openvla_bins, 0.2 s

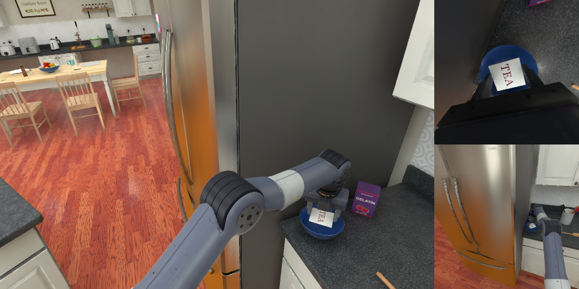R 334 219 825, 15 74 66, 89 19 -42, 66. Camera 696, -6 -86 -50

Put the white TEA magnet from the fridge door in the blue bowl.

128 143 136 128 128 128 127
